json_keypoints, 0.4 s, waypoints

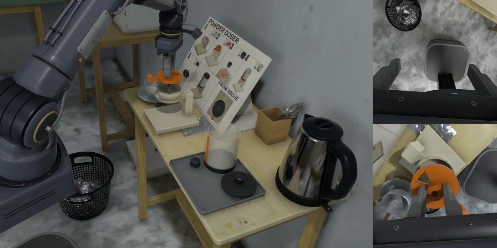R 598 -46 197, -1 0 -100, -90 -45 1, 26. L 414 165 338, 0 0 -100, 0 -100 0, 110. Base. Camera -142 -834 742, 60 56 -57, 71 -70 5
{"right": {"points": [599.2, -45.5, 317.2, 618.7, -35.5, 197.0, 577.5, -56.0, 197.4]}, "left": {"points": [414.1, 165.0, 458.0, 413.9, 99.9, 338.0, 413.9, 229.9, 337.9]}, "base": [0.0, 0.0, 0.000]}

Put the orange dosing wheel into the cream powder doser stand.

{"right": {"points": [597.4, -45.2, 294.3, 606.6, -41.7, 174.3, 588.6, -50.4, 174.3]}, "left": {"points": [413.9, 164.9, 458.0, 413.8, 99.9, 338.0, 413.8, 229.9, 338.0]}}
